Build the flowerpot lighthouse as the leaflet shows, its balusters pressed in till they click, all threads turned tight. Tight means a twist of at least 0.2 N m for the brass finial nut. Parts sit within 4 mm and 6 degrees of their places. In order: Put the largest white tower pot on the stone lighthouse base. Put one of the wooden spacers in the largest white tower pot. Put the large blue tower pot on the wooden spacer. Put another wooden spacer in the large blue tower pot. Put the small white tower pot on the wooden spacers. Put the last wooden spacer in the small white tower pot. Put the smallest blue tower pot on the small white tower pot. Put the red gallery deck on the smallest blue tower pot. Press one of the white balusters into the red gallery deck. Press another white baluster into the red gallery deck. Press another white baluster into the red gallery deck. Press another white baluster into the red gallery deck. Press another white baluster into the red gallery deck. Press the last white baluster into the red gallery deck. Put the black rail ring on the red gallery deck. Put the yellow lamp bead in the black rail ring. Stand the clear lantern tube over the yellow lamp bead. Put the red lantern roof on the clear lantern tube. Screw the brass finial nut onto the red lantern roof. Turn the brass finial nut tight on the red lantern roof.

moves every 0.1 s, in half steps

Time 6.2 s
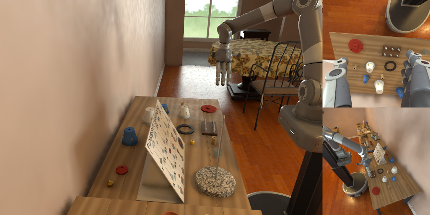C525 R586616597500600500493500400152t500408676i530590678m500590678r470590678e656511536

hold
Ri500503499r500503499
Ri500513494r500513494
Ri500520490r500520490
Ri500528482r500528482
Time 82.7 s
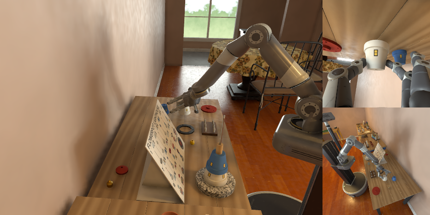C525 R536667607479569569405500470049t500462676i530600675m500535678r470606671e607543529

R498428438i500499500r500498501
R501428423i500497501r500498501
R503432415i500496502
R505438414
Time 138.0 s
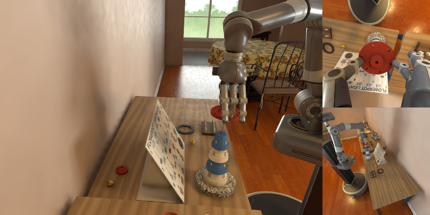C525 R557595451500600500502500400081t500451676i530594677m500556678r470606671e647517491

R499500503500500500500
hold
R500500500
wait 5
R498500501
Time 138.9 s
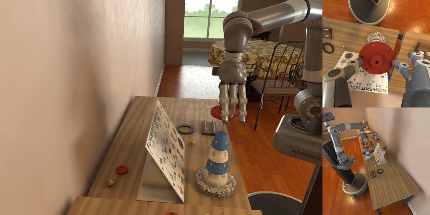C525 R557595451500600500502500400081t500451676i530594677m500556678r470606671e647517491

R496500505499500503500
R494502506
R498504504499500503500
R498506501
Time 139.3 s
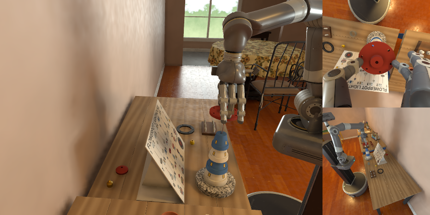C525 R556596452498600500502500400081t500451676i530594677m500556678r470606671e647517491

R500506500
R502508499
R502510499
R500506500
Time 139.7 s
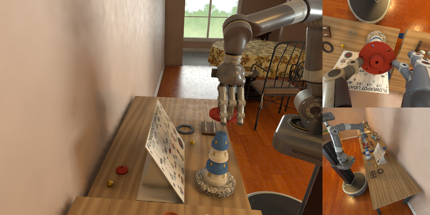C525 R556598452498600500502500400081t500451676i530594677m500556678r470606671e647517491

hold
hold
hold
R500516500
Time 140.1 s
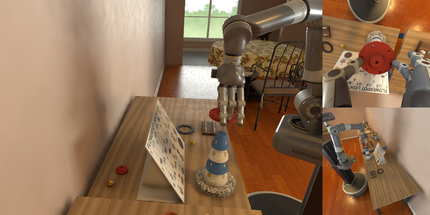C525 R556599452498600500502500400081t500451676i530594677m500556678r470606671e647517491

R500534500
R501550502
R501558502
R500558500
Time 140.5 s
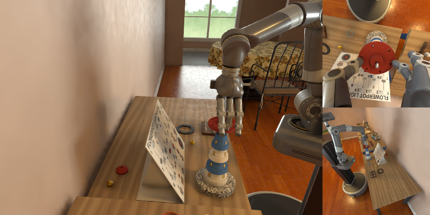C525 R556610452498600500502500400081t500451676i530594677m500556678r470606671e645517492

R500550500
R500536500
R500522500
R501510502
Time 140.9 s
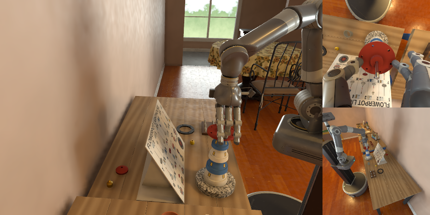C525 R556617452498600500502500400081t500451676i530594677m500556678r470606671e642518492

hold
hold
R500500500
hold
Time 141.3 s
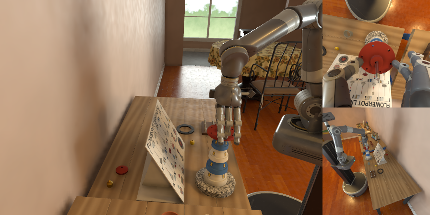C525 R556617452498600500502500400081t500451676i530594677m500556678r470606671e642518492

Rt500507499i500508496m500483499r500504497
Rt500493500i500517491m500498500r500513491
Rt500483500i500528482m500508500
Rt500482500m500510500r500511491
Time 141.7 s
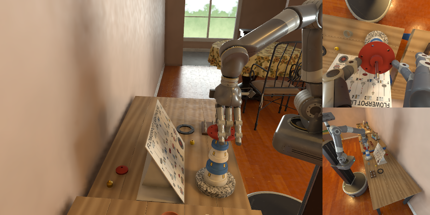C525 R556617452498600500502500400092t500443677i530616665m500558678r470617664e642518492

Rt500482499i500512490m500512500r500509492
Rt500492499i500505495m500505500
Rt500498499i500503497
R500498500m500499500
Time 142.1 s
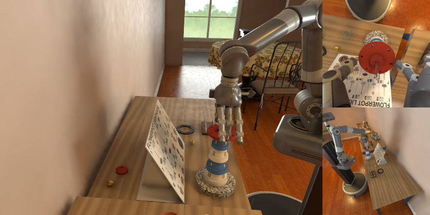C525 R556617452498600500502500400111t500432676i530623658m500566678r470624657e642518492

R500486500t500501500
R500474500
R500466500
R500466500
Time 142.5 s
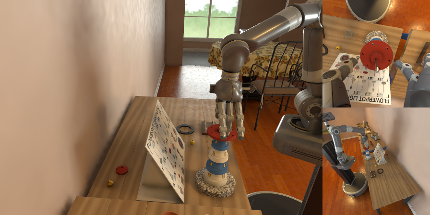C525 R556612452498600500502500400109t500433676i530625657m500565678r470624657e644517492

R500478500
hold
hold
hold
hold
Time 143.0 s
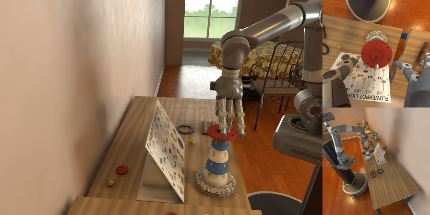C525 R556610452498600500502500400109t500433676i530625657m500565678r470624657e645517492

R497484506500504500500t500508500m500493500
R489470513499508498500t500512500m500489500
R479462527497514499500m500489500
R470464543497522499500t500508500m500489500
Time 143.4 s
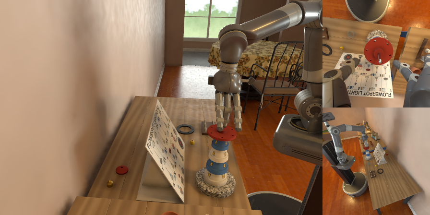C525 R553604455498600499496499400091t500441676i530625657m500556678r470624657e644517492

R469472565497528499500t500505500m500489500
R474482585497530499500t500504500m500488500
R484498595500530500500t500506500m500488500
R495514598500528500500t500510500m500488500
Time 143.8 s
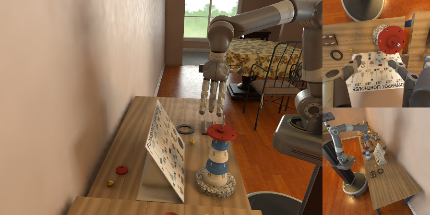C525 R548601472498600498474497404073t500446676i530625657m500543678r470624657e644517495

R504528597498526501500t500512500m500488500
R510538596498524501500t500512500m500487500
R516544593498524501500t500512500m500487500
R518548589498524501500t500512500m500494500
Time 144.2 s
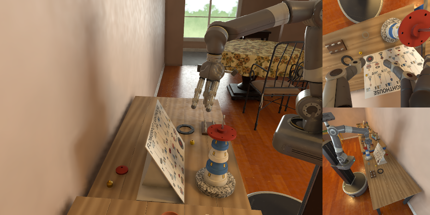C525 R549608493497600496456495411046t500459676i530625657m500528679r470624657e647517496

R519550587500524500500t500512500m500494500
R519552587500524500500t500512500
R519554584498524501500t500501500i500499501m500495499r500500501
R519556584498524501500t500505498i500495504m500489496r500496504
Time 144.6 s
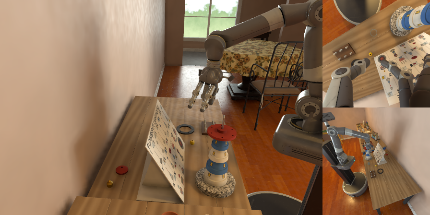C525 R553620512496600495440494421028t500471676i530625657m500523678r470625657e647517499

R521558583500522500500t500501499i500500501m500498499r500500501
R520560581501520502500t500507499i500498502m500493498r500497502
R518564578501516502500t500511497i500494505m500489496r500496504
R518566573500514500500t500513497m500484494r500492507
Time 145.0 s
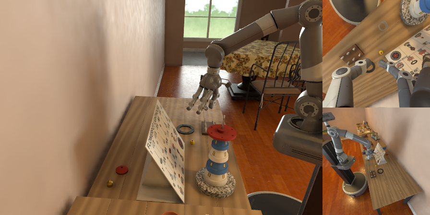C525 R557634530495600495428493431015t500476675i530622660m500514675r470620662e643518505

R517572571500512500500t500498501i500503497m500507502r500505495
R516576567501510502500t500495503m500514505r500506494
R515578561501506502500t500494503r500507494
R514578555501504502500r500504497
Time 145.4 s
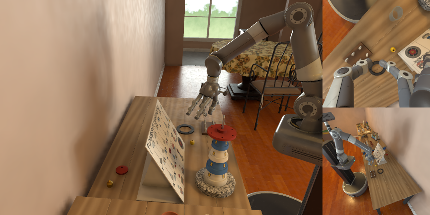C525 R561650545495600495423493436021t500476675i530624657m500520678r470623658e636522515

R511572547e474522550
R511564538501502502500
R507554528
R503546517
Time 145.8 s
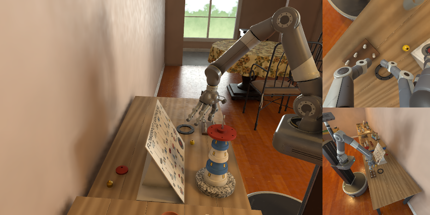C525 R563665554494600495422492438023t500475676i530624657m500522678r470624657e630527525

R502534508
R501524502
R500512500
hold
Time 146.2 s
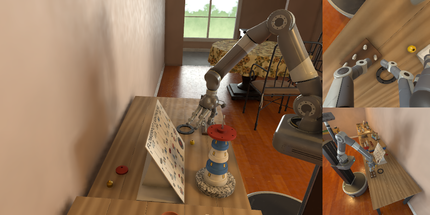C525 R563671555494600495422492438023t500475676i530624657m500522678r470624657e627529528

hold
hold
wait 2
R501512502
R501524502
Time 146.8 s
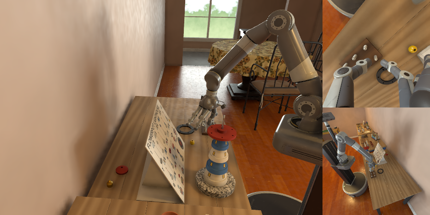C525 R563673555494600495422492438023t500475676i530624657m500522678r470624657e627530528

R501530502
R500526500
R500520500
R500514500
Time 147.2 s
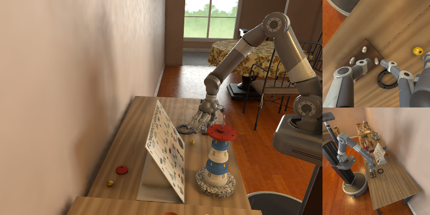C525 R563678555494600495422492438023t500475676i530624657m500522678r470624657e624532531

hold
R500502500
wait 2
Rt500504500m500496500
Rt500505500m500495500
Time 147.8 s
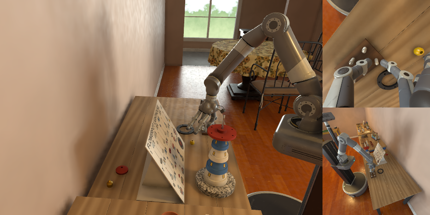C525 R563679555494600495422492438021t500477676i530624657m500521678r470624657e624533531

Rt500505500m500495500
Rt500505500m500495500
Rt500505500m500495500
Rt500505500m500495500
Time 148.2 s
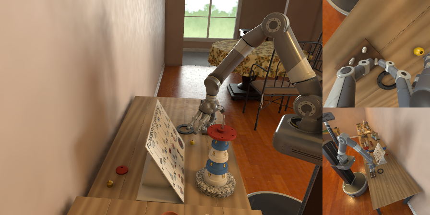C525 R563679555494600495422492438009t500482676i530624657m500515678r470624657e624533531

Rt500505500m500495500
Rt500502499m500496498
Rt500506497i500496503m500488495r500498502
Rt500511495i500493506m500481491r500494505
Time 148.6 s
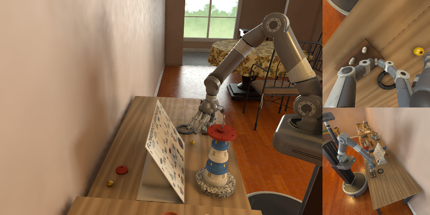C525 R563679555494600495422492438006t500484676i530623658m500513678r470623658e624533531

Rt500513494i500492506m500480490r500490508
Ri500492506m500480491r500491507
Rt500513495i500492506r500492506
Ri500492505r500492505
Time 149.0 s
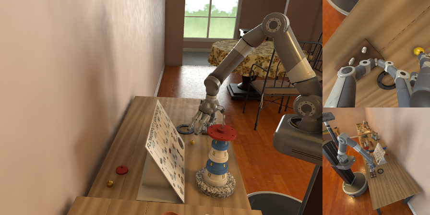C525 R563679555494600495422492438005t500485675i530613666m500513678r470613667e624533531

Ri500492505r500492505
R500498500i500492505r500492505
R500486500i500493504r500492505
R499472498i500493504r500492505
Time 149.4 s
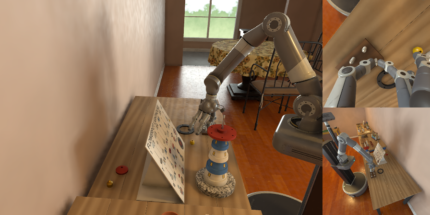C525 R563677555494600495422492438005t500485675i530604671m500513678r470603673e624532531

R497456488i500493504r500494503
R496442474
R495430461i500495503
R492420451i500495503r500498501
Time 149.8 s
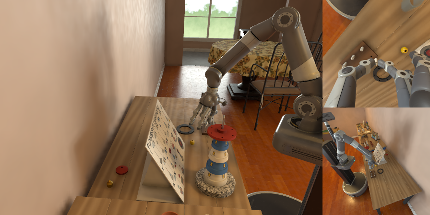C525 R562665550493600496422492438005t500485675i530598674m500513678r470598675e630526523

R490416443499498498500
R488416437499496498500
R488420433499494498500
R487424427499490498500
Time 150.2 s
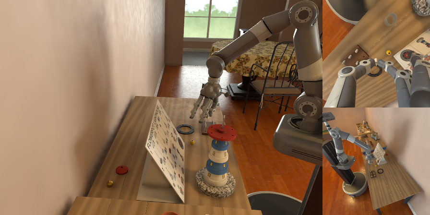C525 R560645534494600496425493435005t500485675i530594677m500513678r470597676e639520511

R485432420499486498500
R485438416499484498500
R484440414498484501500
R483442412498484501500
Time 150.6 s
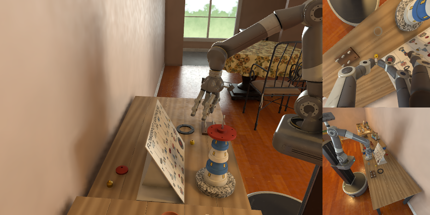C525 R557631516494600495433492426005t500485675i530594677m500513678r470597676e646517502

R485444411499484498500
R485444411499484498500
R483444412497484499500
R483444412498484501500
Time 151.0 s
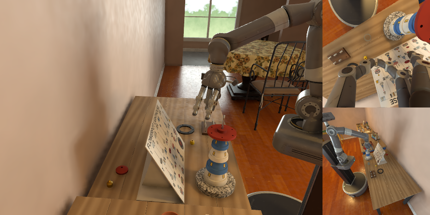C525 R553618496495600494443492418005t500485675i530594677m500513678r470597676e649516497

R485446411500484500500
R485448409499484498500
R484454410499484498500
R485462411500484500500
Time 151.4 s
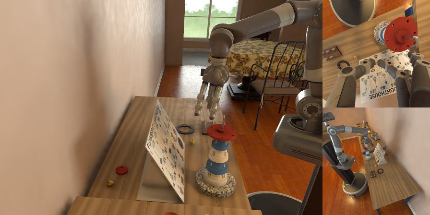C525 R550608478496600494452493413005t500485675i530594677m500513678r470597676e648516495

R488480414498486501500
R491498422497488499500
R491516442497490499500
R495528461498492501500
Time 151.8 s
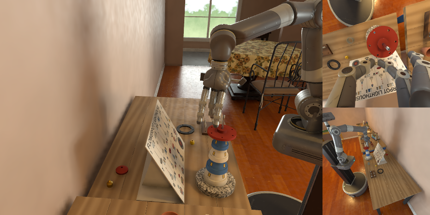C525 R548608461497600493461493408005t500485675i530594677m500513678r470597676e643517494

R499528479
R500524493
R500514500500500500500
R501504502
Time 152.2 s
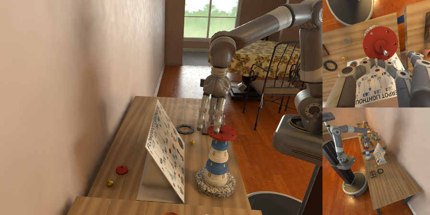C525 R548612459497600493462493408005t500485675i530594677m500513678r470597676e640518495

hold
hold
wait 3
R498502501t500519491i500503499m500469484r500500499
R498506501504500500500t500526486i500502499m500460475
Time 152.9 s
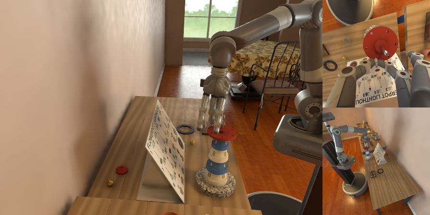C525 R548612459497600494462493408004t500485675i530596676m500512678r470596676e640518495

R498508501t500527486i500501499m500459475r500499500
R500506500i500499500
R501506502502500499500
R500508500
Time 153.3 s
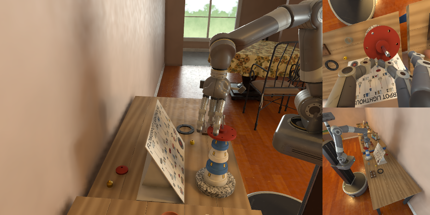C525 R548614459498600496462495408004t500486675i530596676m500512678r470596676e639518495

R499508498
R500508500
R501506502
hold
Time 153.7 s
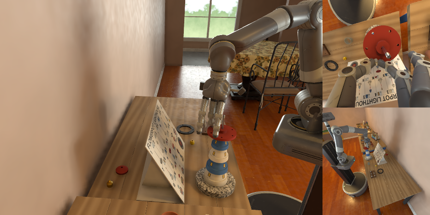C525 R548615459498600496462495408003t500486675i530596676m500512678r470595676e638518495

hold
hold
R500492500
R500486500
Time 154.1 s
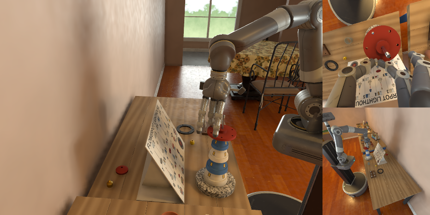C525 R548614459498600496462495408003t500486675i530596676m500512678r470595676e639518495

R500486500
R500490500
R500494500
hold
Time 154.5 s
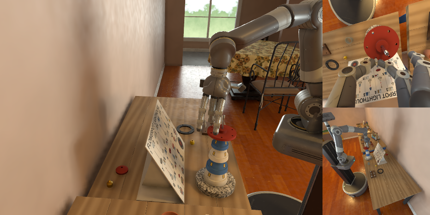C525 R548612459498600496462495408003t500486675i530596676m500512678r470595676e639518495

hold
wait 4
R500502500498500501500
R501504502497500502500
R503504501497500502500
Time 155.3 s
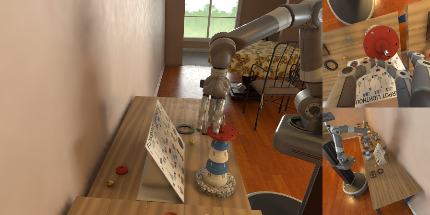C525 R548613459497600494462493408003t500486675i530596676m500512678r470595676e640518495

R503504501
R500506500
R498508501
R500508500
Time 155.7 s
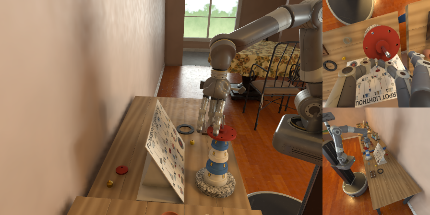C525 R548615459497600494462493408003t500486675i530596676m500512678r470595676e640518495

R500508500
R500506500
hold
hold
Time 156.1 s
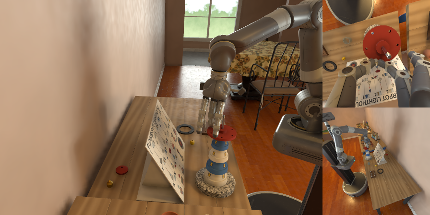C525 R548616459497600494462493408003t500486675i530596676m500512678r470595676e640518495

hold
R501508502497500499500
R499514503495500496500
R498516504494500494500
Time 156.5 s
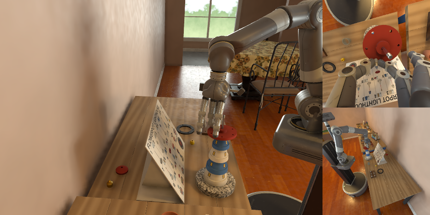C525 R548617459498600491462491408003t500486675i530596676m500513677r470595676e639518495

R498518504493500492500
R499518503494500494500
hold
R500514500
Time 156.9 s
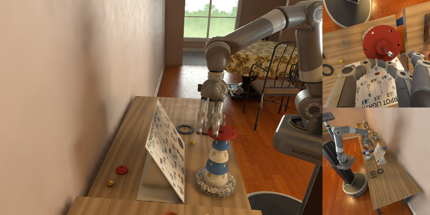C525 R548617460501599488462489408003t500486674i530596676m500513677r470595676e637519497

R500514500501500497500
hold
R500516500
hold
hold
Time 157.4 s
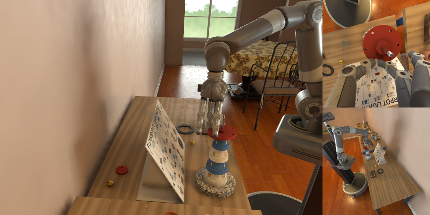C525 R548617460501599488462489408003t500486674i530596676m500513677r470595676e636519497

R500502500506500506500t500513494m500477490
R502488499511500510500t500499500m500499500
R502488499510500508500t500499500m500501500
R500492500t500498500m500502500
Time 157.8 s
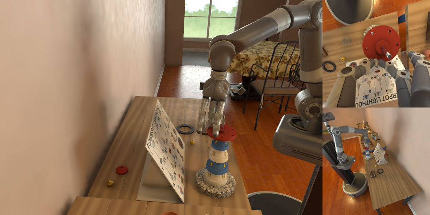C525 R548615459497600493462492408007t500484675i530596676m500515678r470595676e640518495

R499486503t500497499m500503499
R500470504t500492500i500508496m500507499r500508496
R505462520500504500500t500492500i500518490m500507499r500518490
R508462542500508500500t500494501i500520488m500505500r500520488
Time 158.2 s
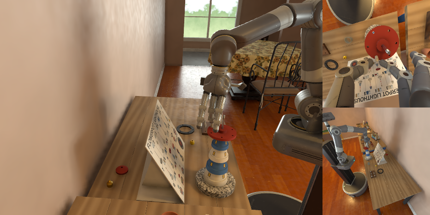C525 R548610461496600494461492408019t500478675i530603672m500520677r470602672e643517494

R516470567500512500500i500518488r500518488
R521482587500516500500i500513490r500513490
R524500595499520498500i500509493r500509493
R524514600501522497500
